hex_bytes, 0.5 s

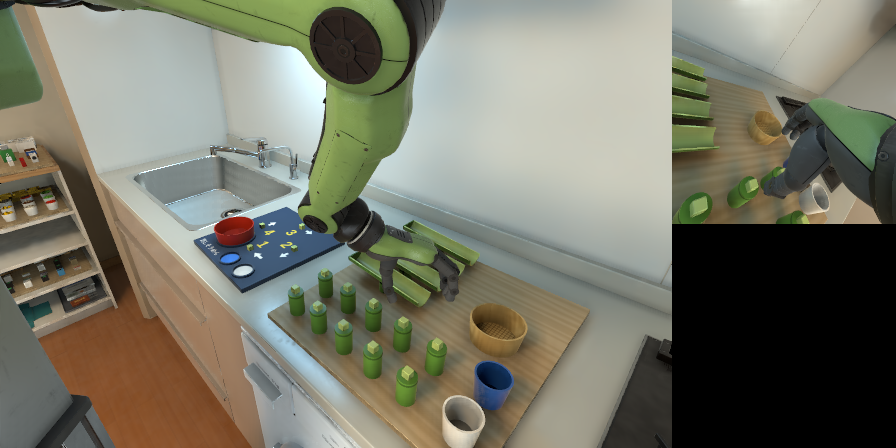R 126 389 471, 22 97 -5, 98 -22 -1, 73, tips 15 3 124, 21 91 126, 4 91 125, -13 91 122. Base. Camera 532, -1 48 88, 100 3 0

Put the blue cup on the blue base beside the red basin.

454BF89C86B474FA4F3E6800800800800800800800800800800800800800800800
